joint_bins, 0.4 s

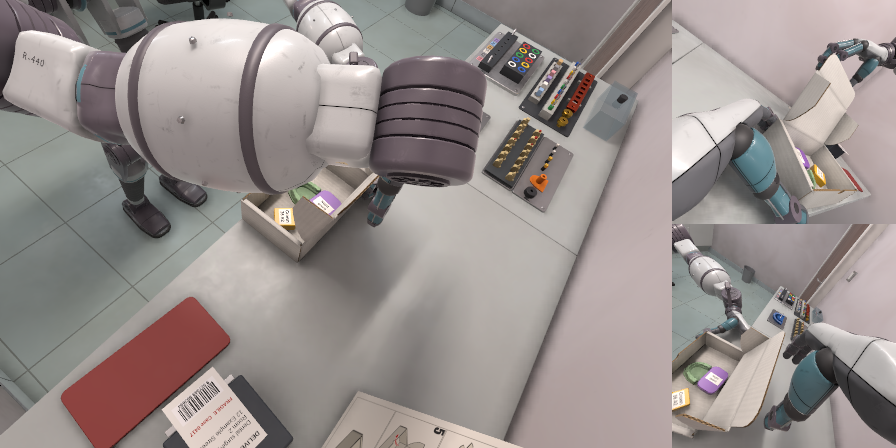R joints 85 21 -43 57 84 -89 -60, 875 -114 1073, 1 3 -100, 8 100 3, 100, tips 21 -3 153, 30 118 155, 5 118 154. L joints 37 26 -32 87 102 -30 8, 727 -1 884, -4 -97 -22, -100 6 -5, 119, tips 22 23 146, 29 -134 149, 6 -132 151. Torso joints 517. Base. Camera 926 -480 1498, -18 50 -85, 80 58 18

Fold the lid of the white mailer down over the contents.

107 153 130 198 130 132 166 215 128 128 128 128 128 128 128 128 128 128 128 128 128 128 128 128 250 128 122 129 128 133 131 128 132 130 128 128 128 128
